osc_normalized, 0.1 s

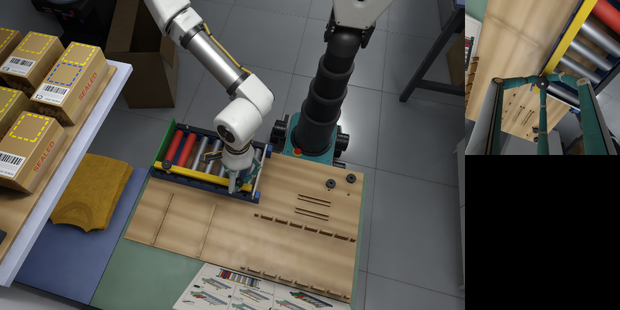R 531 -221 892, 0 1 -100, -100 2 0, 22, tips 0 -17 198, 16 7 199, -15 11 199. Base. Camera 921 -117 1765, -47 -14 -87, -26 96 -2

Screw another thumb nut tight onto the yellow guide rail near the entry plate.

[0.000, 0.000, 0.000, 0.001, 0.001, -0.344, 0.92, 0.000, 0.013, -0.006, -0.017, -0.014, -0.013, 0.014, -0.012, -0.013, 0.000, 0.000, 0.000]
